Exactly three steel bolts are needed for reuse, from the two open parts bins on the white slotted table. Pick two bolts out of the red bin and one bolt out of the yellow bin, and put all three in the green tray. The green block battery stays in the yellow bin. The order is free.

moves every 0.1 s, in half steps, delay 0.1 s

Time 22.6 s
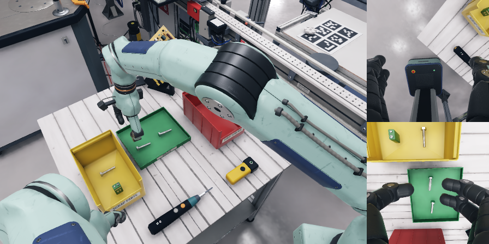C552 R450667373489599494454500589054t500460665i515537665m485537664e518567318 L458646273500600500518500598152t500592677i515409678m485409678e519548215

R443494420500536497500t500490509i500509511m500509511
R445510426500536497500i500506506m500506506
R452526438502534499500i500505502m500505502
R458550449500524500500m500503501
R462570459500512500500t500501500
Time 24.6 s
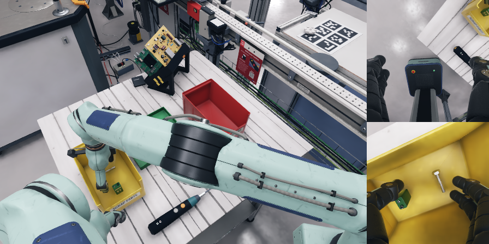C552 R430699350490599498484500599093t500441677i515557678m485557678e504593305 L458646273500600500518500598152t500592677i515409678m485409678e519547215

R502514489
R505504479
R505500469
R505498466
R505498469
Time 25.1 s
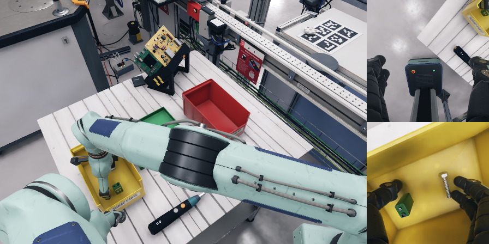C552 R431703346489599498483500599095t500440677i515558678m485558678e503593303 L458646273500600500518500598152t500592677i515409678m485409678e519548215

R505498476
R503500488
hold
hold
hold
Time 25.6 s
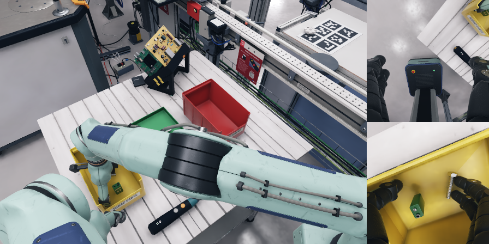C552 R432703341489599498483500599096t500440677i515558678m485558678e503590299 L458646273500600500518500598152t500592677i515409678m485409678e519548215

R500498513500504500500t500504500i500496500m500497500
R497494527501508502500t500508500i500493500m500493500
R497492540500512503500t500511500i500489500m500490500
R495490544500516503500t500510498i500488496m500489497
R497494537498512501500t500509493i500488491m500488492
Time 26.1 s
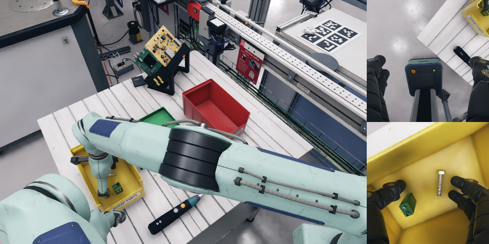C552 R431702348488599499490500600079t500449677i515550678m485551678e503591302 L458646273500600500518500598152t500592677i515409678m485409678e519547215

R497498522500506500500t500510488i500489486m500488487
R498500511t500510485i500490486m500489485
Rt500510488i500490490m500490489
Rt500508493i500490495m500490494
Ri500497499m500497499
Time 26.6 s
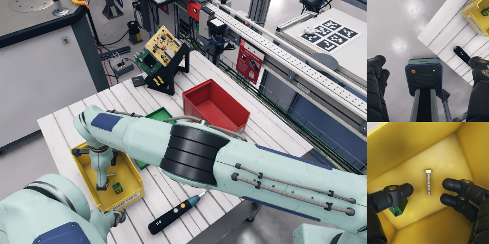C552 R431702352488599499495500600045t500465660i515532660m485532661e504594305 L458646273500600500518500598152t500592677i515409678m485409678e519547215

Rt500503500i500496500m500496500
Rt500503500i500497500m500497500
Rt500495504i500498500m500498500
Rt500503498i500494498m500494498
R501502502t500504499i500498500m500497500
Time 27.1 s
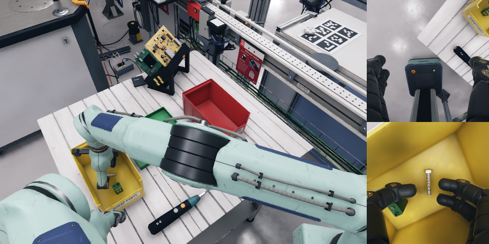C552 R431702352488599499495500600037t500467660i515527660m485527660e504594305 L458646273500600500518500598152t500592677i515409678m485409678e519548215

R500516503500498500500t500507498i500496500m500495500
R498532501498496501500t500505500i500496501m500496501
R498532501m500496501
R500524500t500503500i500496500m500495500
R502510499501500502500t500504500i500495500m500495500
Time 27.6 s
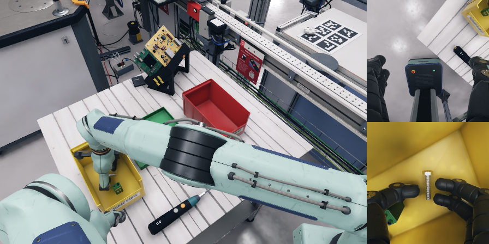C552 R430707352488599498493501600024t500475658i515521660m485521660e503597307 L458646273500600500518500598152t500592677i515409678m485409678e519548215

R500502500t500504500i500495500m500495499
Rt500504500i500495500m500495500
Rt500504500i500495500m500495500
Rt500504500i500495500m500495500
Rt500504500i500495500m500495500
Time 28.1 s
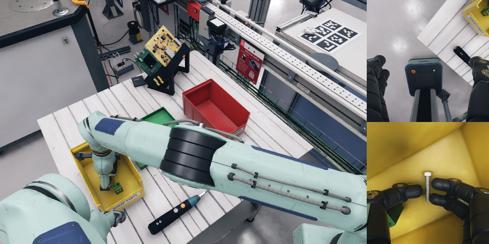C552 R430708352487599499493500600011t500480659i515514660m485513660e503598307 L458646273500600500518500598152t500592677i515409678m485409678e519548215

Rt500504500i500495500m500495500
Rt500505500i500495500m500495500
Rt500502500m500499500
Rt500503498i500498498m500498498
hold
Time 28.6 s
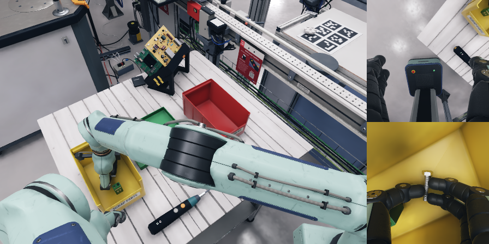C552 R430708352487599499493500600002t500484659i515509661m485509660e503598307 L458646273500600500518500598152t500592677i515409678m485409678e519548215

R499496498t500504498i500497498m500496498
R500486497500500497500
R500472497t500505498i500496499m500495499
R500458500
R501436502t500506497i500495498m500495498e506464488
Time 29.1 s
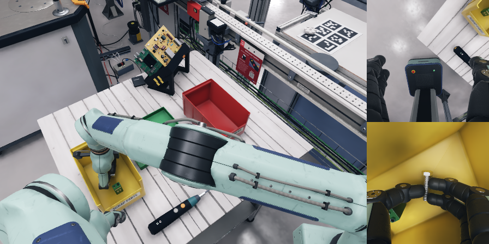C552 R430704352488599499493500600002t500484659i515509660m485509661e503596306 L458646273500600500518500598152t500592677i515409678m485409678e519548215

R500414500t500507496i500494497m500494497
R501400502
R507398510t500508495m500493496
R516408525500494500500
R528424541500486500500t500509495i500493496
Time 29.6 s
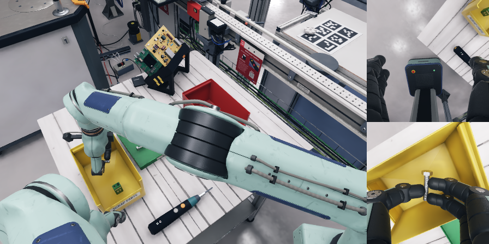C552 R431680354488599499493500600002t500484659i515509661m485509661e507582304 L458646273500600500518500598152t500592677i515409678m485409678e519548215

R539448556499476498500
R547470567499468498500t500510494i500492496m500492496
R555486578499466498500
R559494583499464498500t500511493i500492495m500491495
R558504582500464500500
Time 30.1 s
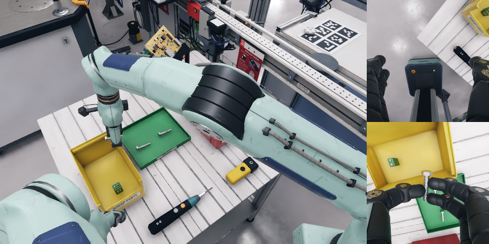C552 R444670371489599496467500594002t500484660i515509661m485509661e514573316 L458646273500600500518500598152t500592677i515409678m485409678e519548215

R555516578500466500500e520512557
R549534570500474500500t500513492i500491494m500490494
R544556562500482500500
R535576551
R530590540t500514491i500489493m500489493
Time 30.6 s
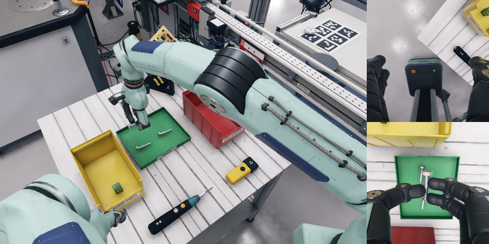C552 R457679390490599493445500583001t500485660i515509660m485508661e519578331 L458646273500600500518500598152t500592677i515409678m485409678e519547215

R523598531
R519596526
R515582521
R513564518
R507540510
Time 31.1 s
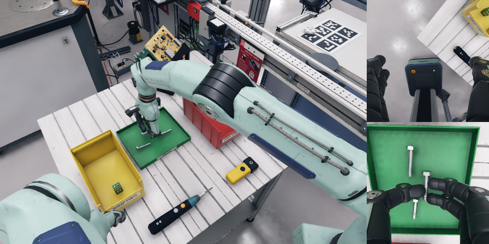C552 R463705398490599493445501583001t500485659i515509660m485508661e519595341 L458646273500600500518500598152t500592677i515409678m485409678e519547215

R504522505
hold
hold
hold
hold
R500498500500498500500t500507496i500494497m500494497
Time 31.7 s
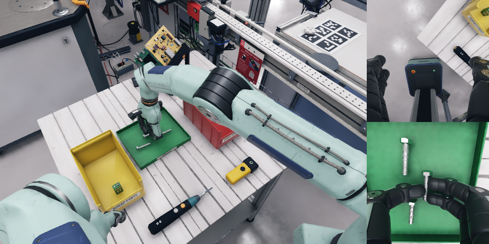C552 R463708399490599493445500584001t500485659i515508660m485508661e519597342 L458646273500600500518500598152t500592677i515409678m485409678e519547215

R500496500t500499500i500499500m500499500
R500492500i500501500m500501500
R500486500t500499500
R502476499t500499500i500502500m500502500
R502466499t500497500i500506500m500506500
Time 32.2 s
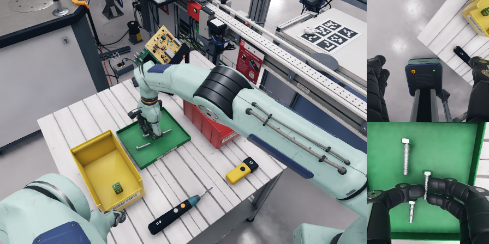C552 R463706399490599493444500583002t500484659i515509661m485509661e519596342 L458646273500600500518500598152t500592677i515409678m485409678e519547215

R502446499t500494499i500509499m500509499
R503428498t500491500i500511500m500511500e501456482
R505418494t500490500i500512500m500512500e505448479
R506414488t500489501i500512500m500512500
R511414484t500489501i500512500m500512500
